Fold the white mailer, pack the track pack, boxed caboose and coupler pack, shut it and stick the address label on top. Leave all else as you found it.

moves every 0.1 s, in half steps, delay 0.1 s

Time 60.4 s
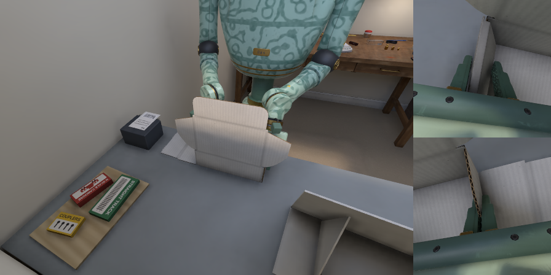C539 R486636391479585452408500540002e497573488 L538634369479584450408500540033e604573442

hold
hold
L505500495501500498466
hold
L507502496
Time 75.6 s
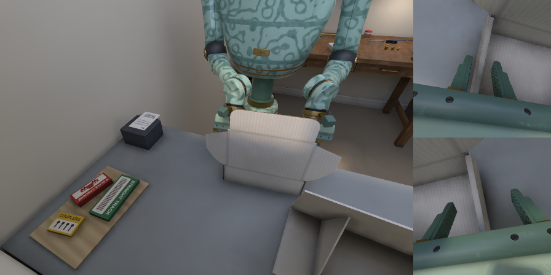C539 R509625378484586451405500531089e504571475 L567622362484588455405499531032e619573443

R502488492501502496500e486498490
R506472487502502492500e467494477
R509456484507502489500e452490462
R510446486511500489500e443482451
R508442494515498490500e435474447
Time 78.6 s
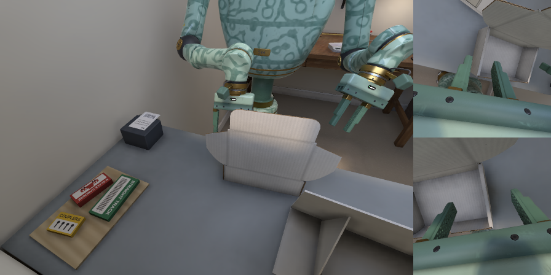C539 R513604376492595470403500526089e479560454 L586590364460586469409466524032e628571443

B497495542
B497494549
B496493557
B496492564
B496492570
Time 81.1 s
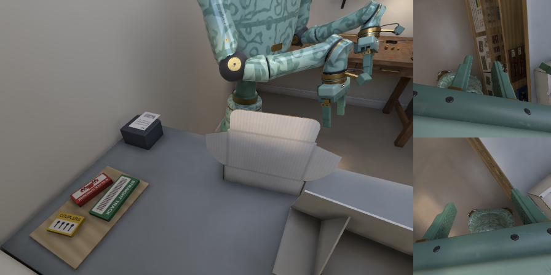C539 R598604390520595476424500435089e515560406 L649590443503586449429466439032e608571524

R498496501502496499500e496506507
R494492500505492497500e490512516
R486490498507486496500e484518527
R477488492508484494500e478524536
R465490482508482494500e472528544
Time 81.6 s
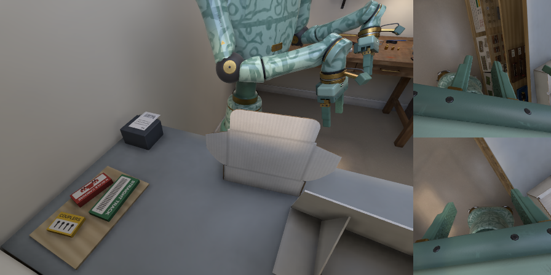C539 R595602390525595483430506428089e512564411 L649590444503586449429466439032e608571524

R450494472506480493500e468528551
R429500464503480495500e462528558
R408510457499482496500e456526563
R388518455496484499500e453522566
R375522458493486502500e455518567
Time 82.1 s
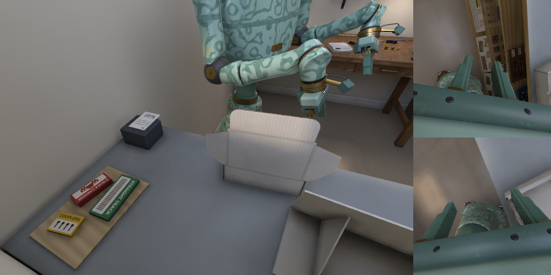C539 R574603380532594491445511417089e501571427 L649590444503586449429466439032e608571524

R367524464492488506500e458514563
R369524473491490510500e460508556
R380520482493492512500e467504547
R401516490493494511500e475502539
R431510496495496509500e483500526
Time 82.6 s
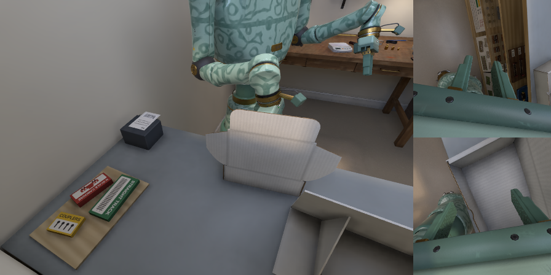C539 R542609374527596488453502412089e491573441 L649590444503586449429466439032e608571524

R463504498e493500512
R488502499
R500502500499500502500
R502500501
hold
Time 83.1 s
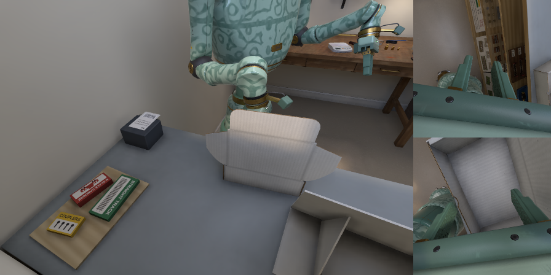C539 R537609373524596487454500411089e490573442 L649590444503586449429466439032e608571524

R484502504500496500500
R444508516500486500500
R408514525500482500500
R391514527
R392512525500502500500e429478549
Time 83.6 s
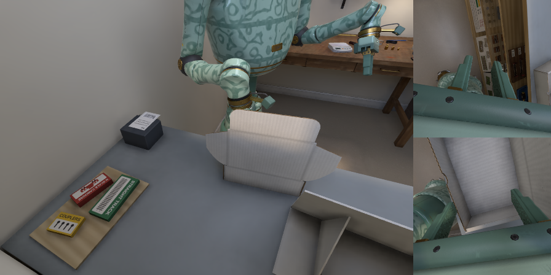C539 R518612378525596489462500408089e475571448 L649590444503586449429466439032e608571524

R394508525500514500500e445476558
R395506521500524500500e455474558
R396506516500532500500e465476553
R400506504500538500500e477482539
R404508489502540501500e486488523
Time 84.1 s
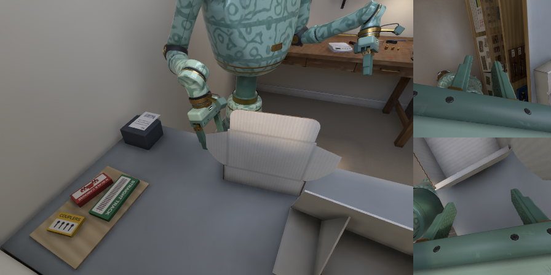C539 R490614382522596483439500421089e463564462 L649590444503586449429466439032e608571524

R411510476501540502500e491494504
R416510465499538502500e492500490
R418510459499538502500e495504480
R418510457499538502500e495504472
R419510455499538502500e496504468
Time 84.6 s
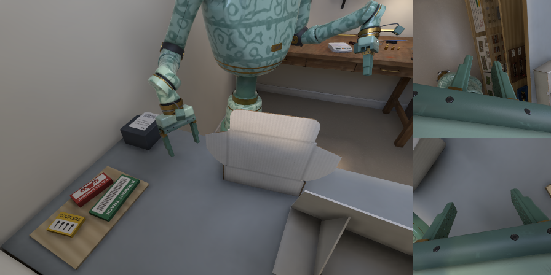C539 R468616372514596476415500448089e461564458 L649590444503586449429466439032e608571524

R421512456500540500500
R423512454500540500500
R426512453499538502500
R426510451499538502500
R429510450499540502500
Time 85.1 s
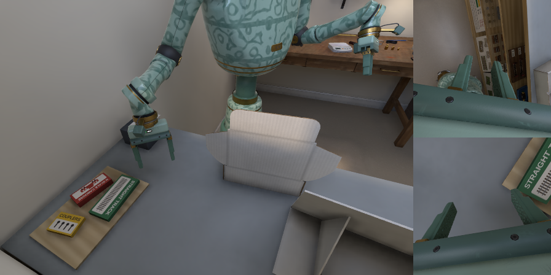C539 R449619361507596473402501478089e459565447 L649590444503586449429466439032e608571524

R431512450499540502500e502500440
R431512450499538502500e500498438
R431510450499538502500e495492434
R428510452501538502500
R428510452499538502500
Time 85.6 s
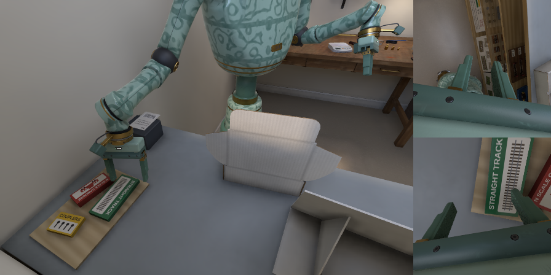C539 R428623346496596473402501518089e458563430 L649590444503586449429466439032e608571524

R429510450499540502500
R441508457499534502500
R469504477
R491500494499504502500
hold
